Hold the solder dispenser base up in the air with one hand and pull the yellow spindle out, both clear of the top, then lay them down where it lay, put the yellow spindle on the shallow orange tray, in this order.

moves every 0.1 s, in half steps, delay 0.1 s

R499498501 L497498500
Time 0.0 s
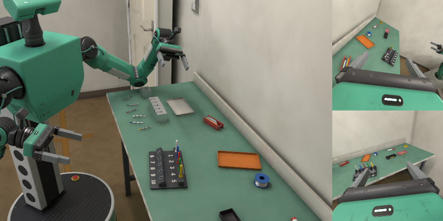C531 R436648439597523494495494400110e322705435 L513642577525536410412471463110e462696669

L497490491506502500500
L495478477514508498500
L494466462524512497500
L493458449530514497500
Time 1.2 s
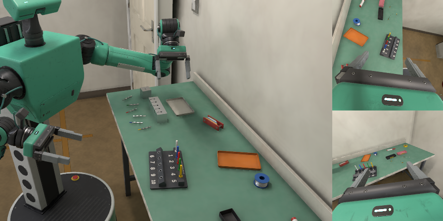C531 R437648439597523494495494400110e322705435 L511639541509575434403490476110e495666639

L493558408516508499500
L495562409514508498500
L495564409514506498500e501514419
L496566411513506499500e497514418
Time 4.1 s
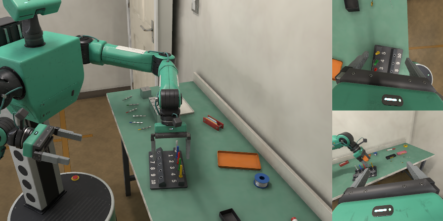C531 R436648439597523494495494400110e322705435 L508689477503593464400500492110e499641590

hold
L501494501
hold
hold
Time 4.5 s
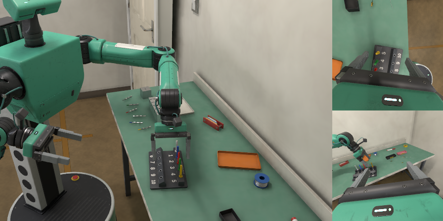C531 R436648439597523494495494400110e322705435 L508689477503593464400500492110e499637590

L498516504
L500540506
L500566506
L500580506
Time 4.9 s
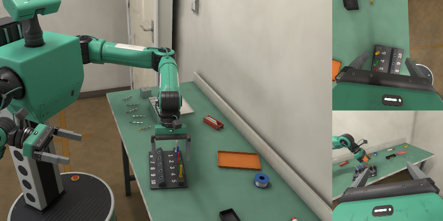C531 R436648439597523494495494400110e322705435 L508693477503593464400500492110e499639590

L500578503
L500564503500498500500
L500548503
L497538503
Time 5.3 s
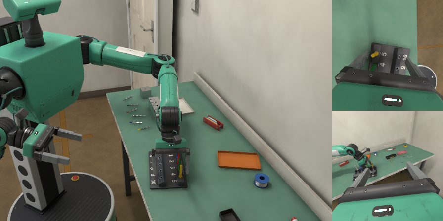C531 R436648439597523494495494400110e322705435 L508707478503593464400500492110e499647590

L497524503
L500508503
hold
hold
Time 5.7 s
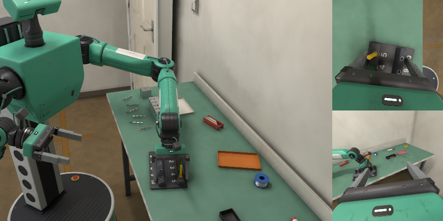C531 R436648439597523494495494400110e322705435 L508715478503593465400500492110e498650589

hold
hold
hold
L498496504
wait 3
L499496501500500500460
L499496501500500500460
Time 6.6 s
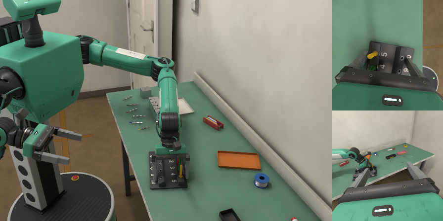C531 R436648439597523494495494400110e322705435 L508714478503593465400500491110e498650590

L499498501500500500460
L500498503500500500490
L500498503500500500490
L500498503500500500490
R501498504500498500460 L498494504497500500500
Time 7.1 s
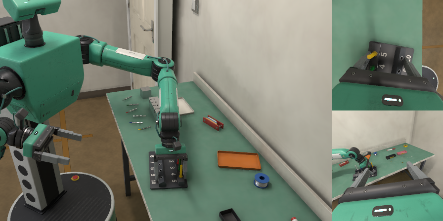C531 R436648439597523494495494400110e322705435 L508714478503594465400500491094e498650590

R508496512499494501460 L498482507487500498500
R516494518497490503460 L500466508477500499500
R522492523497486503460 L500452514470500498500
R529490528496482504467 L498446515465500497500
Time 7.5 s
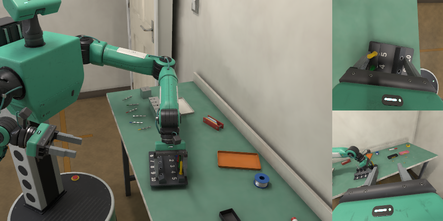C531 R439647441597524498500493400048e323703433 L508710479504589455400500491094e499650594

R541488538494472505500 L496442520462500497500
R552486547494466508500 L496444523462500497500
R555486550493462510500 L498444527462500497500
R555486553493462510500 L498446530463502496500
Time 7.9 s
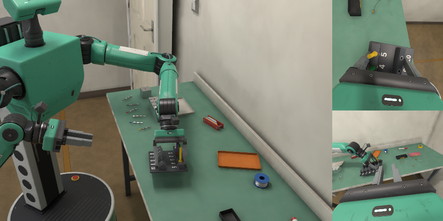C531 R448645448594529517520490403025e331696425 L508699482506574433400500491094e501653610

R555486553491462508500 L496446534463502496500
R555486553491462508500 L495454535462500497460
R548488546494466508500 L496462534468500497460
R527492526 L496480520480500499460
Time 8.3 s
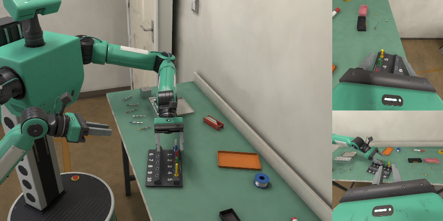C531 R460643458584537539546487412025e347688418 L507689489507554416400500491065e500657626

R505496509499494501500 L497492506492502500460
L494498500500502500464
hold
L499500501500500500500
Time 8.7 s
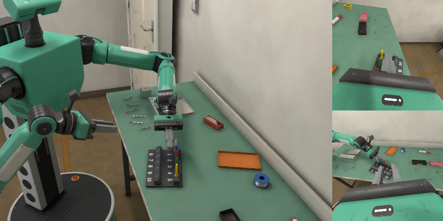C531 R462643460582538543551487415025e354687417 L507687490507550414400500492000e499659631

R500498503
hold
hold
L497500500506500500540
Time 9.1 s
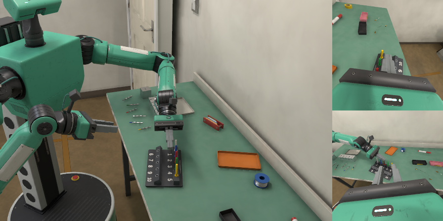C531 R462643460582538543551487415025e354687417 L507688490507550413400500492000e499659631

L496502496511502500540
L496504487523502501540
L495506483531502501540
L492506480535504500540
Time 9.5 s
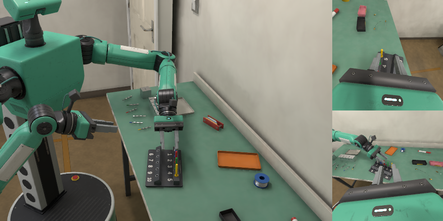C531 R462643460582538543551487415025e354687417 L507688488505559420400500493050e500657627

L492508480537504501540
L492506483538504503530
L492506483540504501500
L492504483540504501500
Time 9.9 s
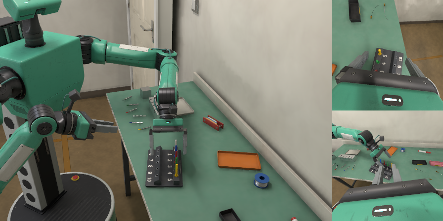C531 R462643460582538543551487415025e354687417 L505690484502578438400500497110e502648613

L492504483537504501500
L493502487530504500500
L496500493523502501500
L497500497514500500500
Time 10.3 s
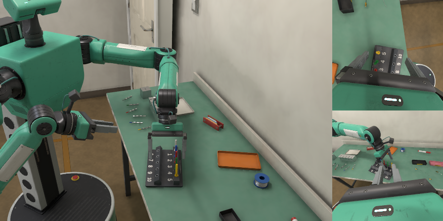C531 R462643460582538543551487415025e354687417 L504691480500590457400500499110e501641598

L499500499508500500500
L500498500504500499500
hold
hold
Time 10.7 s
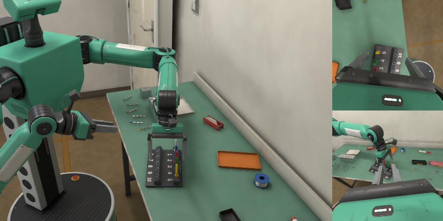C531 R462643460582538543551487415025e354687417 L504692480500593464400500500110e500639593

L497498503
L497502503
L499520501
L500544503
L500564503
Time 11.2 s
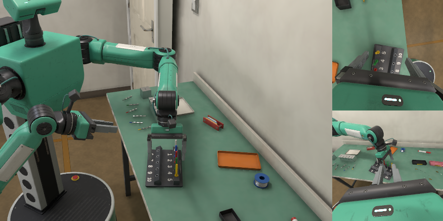C531 R462643460582538543551487415025e354687417 L504693479500593464400500500110e500640593

L499574501
L497566503
L497552503e496524493
L500538503
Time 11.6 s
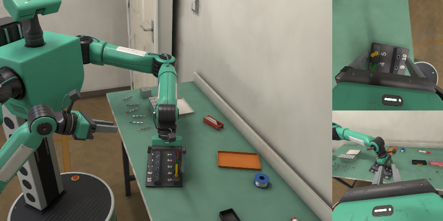C531 R462643460582538543551487415025e354687417 L504708479500593464400500500110e499647592

L500530503
L500516503
hold
hold
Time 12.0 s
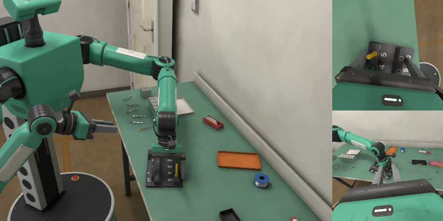C531 R462643460582538543551487415025e354687417 L504714480500593464400500500110e499650592

L499498501500500500460
L500498503500500500460
L500498503500500500460
L498498504500500500490
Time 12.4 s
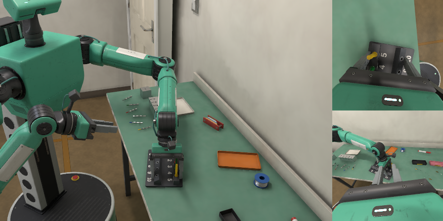C531 R462643460582538543551487415025e354687417 L504714479500593464400500500094e499650592

L498498504500500500490
L498498504500500500490
L498496504
L498488504493500501500
L498476507484500501500
L498462510476500501500
L500456511473500500500
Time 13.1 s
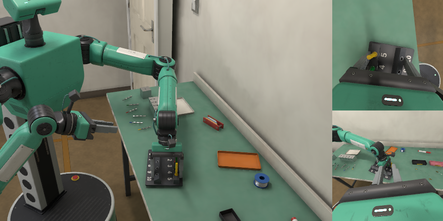C531 R462643460582538543551487415025e354687417 L504713480500592462400500500094e499650595

L498462510479500501500
L498474507486500500500
L498484504
L499492501497500500500
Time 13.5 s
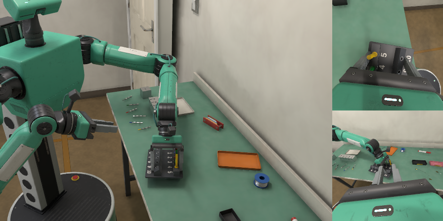C531 R462643460582538543551487415025e354687417 L504706481500585447400500500094e501651604

L499492501
hold
L500494503
hold
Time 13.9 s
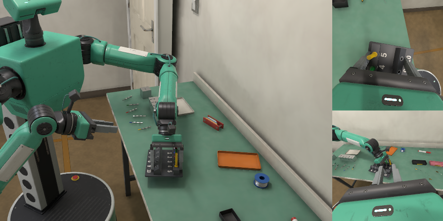C531 R462643460582538543551487415025e354687417 L504705481500584446400500500094e501651604

R503498506499498501500 L498488507494500500500
R511496515499492501500 L498476513486500500500
R525492526497482503500 L499462520476500501500
R538488541496472507500 L499452525467500500500
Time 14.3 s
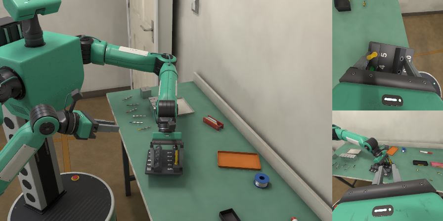C531 R464643462580539546554487417025e356686417 L504702482500580440400500500094e501652607

R549486547493466510500 L500448530462500500500
R552484550493464510500 L500446533460500499500
R551484551493462510500 L499448537460500499500
R551484551493462510500 L496450539460500499500e486520576
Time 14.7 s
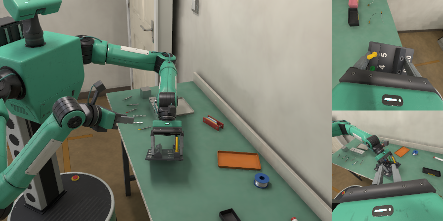C531 R473640469566545560571487431025e374682418 L504694487500564423400500499094e500656622

R552484550491462508500 L496454542460500499500
R552484550493462510500 L498456545460500499500
R551484548494462508500 L498458548460498499500
R551486548493462510500 L498462551460498499500
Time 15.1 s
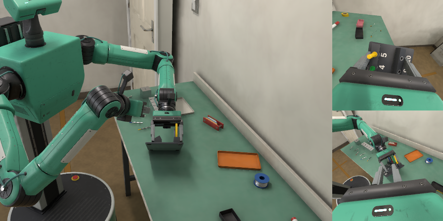C531 R485637481540554574590490458025e395673424 L504683497501537407400500499094e497661639

R551486548491464508500 L495464551463498499500
R551488548491464508500 L495464551463496499500e461548555
R552494556494464508500 L496448542469496499500e467542544
R557500567494466508500 L496418528480498499500e496472528
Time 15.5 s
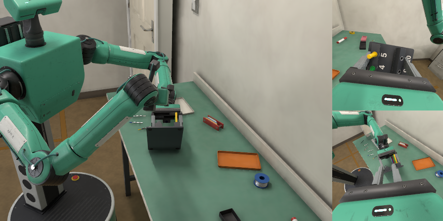C531 R497635491516560579599495484025e414662434 L504676507504511401400500496094e490667653

R558510577493470507500e574434573 L495400513490498498500
R555524585494478505500e558450571 L494416503
R545536581497488503500 L493448501499500499500
R532536566 L494474500
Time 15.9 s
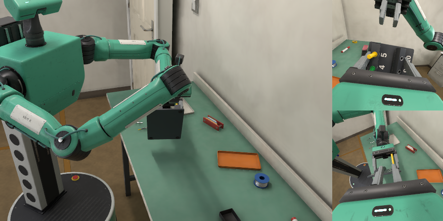C531 R509639507496563578600500504025e430650449 L505659510505504400400500495094e492651657

R520526545
R505512520
hold
R496496498
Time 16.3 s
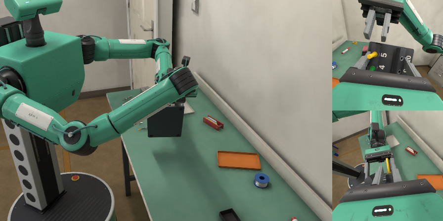C531 R513643515496563577600500505025e434651456 L505658510505503400400500495094e492650658

hold
hold
R496498498500498500500
R493498498
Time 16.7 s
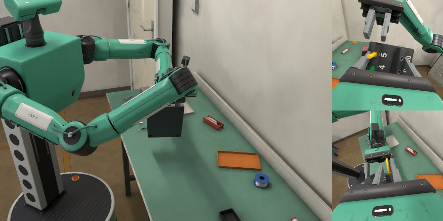C531 R513643515496563577600500505025e434651456 L505658510505503400400500495094e492650658

R493496498
R494496500
hold
hold
R497512511501500499500
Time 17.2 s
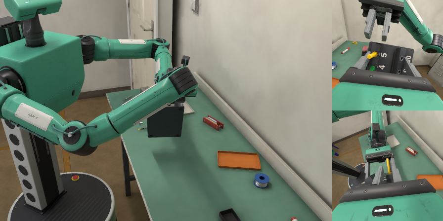C531 R513643515496563577600500506025e434650456 L505658510505503400400500495094e492650658

R498528521504502499500
R498532527
R498524524
R496518523
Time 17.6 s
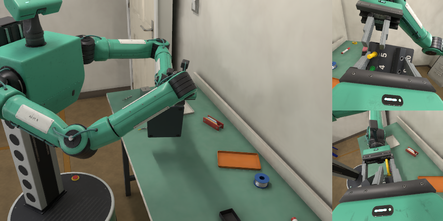C531 R513648519496562579600500505025e433654457 L505658510505503400400500495094e492650658

R495514521
R495508513
R496502504
hold
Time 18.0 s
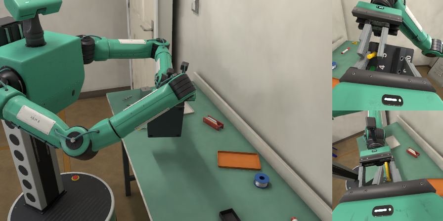C531 R513651523496562579600500505025e433657458 L505658510505503400400500495094e492650658

R496498498500500500475
hold
hold
hold
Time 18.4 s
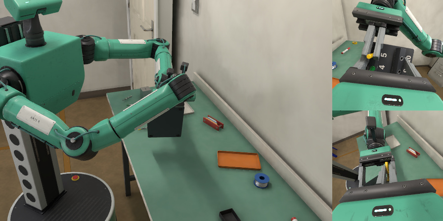C531 R513651523496562579600500505007e433657458 L505658510505503400400500495094e492650658

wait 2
R497496500
R496496504
R495492510
R495490515
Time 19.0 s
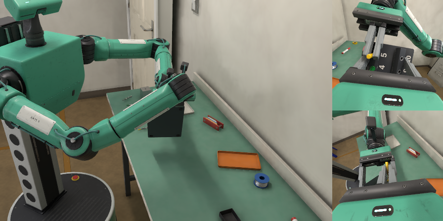C531 R513651523496562578600500505007e433657458 L505658510505503400400500495094e492650658

R494486522
R493484528
R495482530
R493484528 L491502487
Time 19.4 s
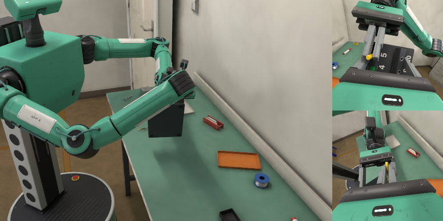C531 R513650525496563577600500505007e434656459 L505657512506503400400501494094e492649659

R492486524
hold
hold
hold
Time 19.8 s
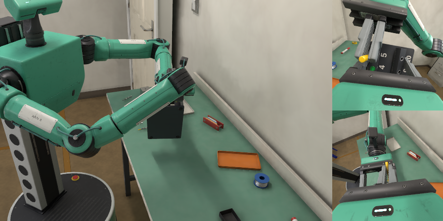C531 R513649529496562579600500505007e435656460 L505658510505503400400500495094e492650657

R495466488
R493440471 L496500498
R484438439501502501500 L497522494503500500500
R478458414503508506500 L499550490506500500500
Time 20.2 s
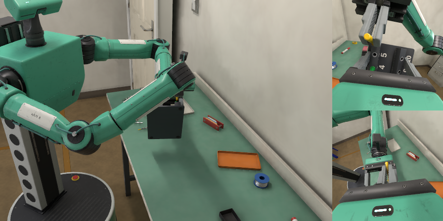C531 R512641525496562579600500505007e435652459 L505659510505504400400500495094e492650657

R483484406502518511500 L501572480511498500500e501550477
R494504418502526517500 L502578473515498502500e497564470
R504518431505530520500 L503570462527498502500e500570453
R508522438505532520500 L502556452535496503500e509550437
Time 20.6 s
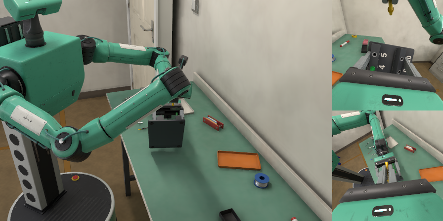C531 R510639509501560580599508493007e430651450 L506671507505510401400500495094e491661654

R508524441503534521500 L503534448538496500500
R508522441503534521500 L500536448538498503500
R509524442505534520500 L502538449537498501500
R510524444504532519500 L502540452537498501500
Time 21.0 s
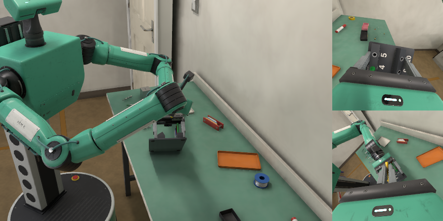C531 R512644495512558580591525468007e424655443 L507683495506540409400500493094e495666640

R510524444502532520500 L500542456537498501500
R510524444503534521500e484512485 L500542459538498503500
R509524442503534521500 L500546465538498503500
R509524442505534520500 L500548467538500503500
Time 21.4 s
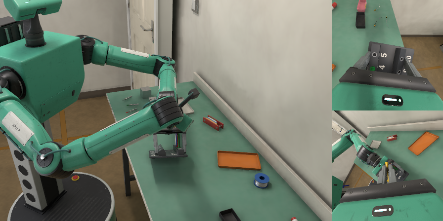C531 R515650483522559578576539449007e419658438 L508693486506564423400500492094e499661624

R509524442503534521500 L500550473538500503500
R509524442503534521500 L501550475535500503500
R509524442502532520500 L499546482532500503500
R509526445502532520500 L499542487530500502500
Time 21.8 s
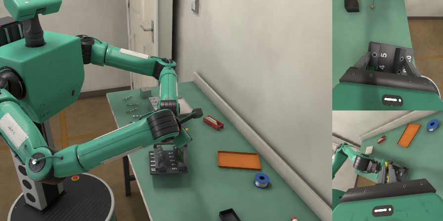C531 R518655470532561573555551434007e415659434 L508704480504582444400500492094e500657607

R509524445505534520500 L499534490524500502500
R510524444505534520500 L499530493520500501500
R509524442503534521500 L499524496517500501500
R508524444502532520500 L499520499514498500500
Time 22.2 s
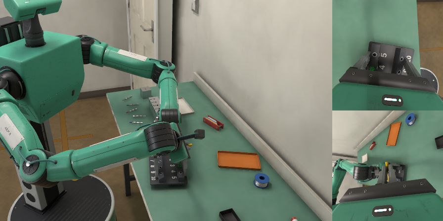C531 R520661458539563567530560426007e412659431 L508712478503591459400500493094e498656595

R506518459501526516500 L497510500508500500500
R504512472501518510500 L499504501503500500516
R502504485501510507500
R500504489501508504500
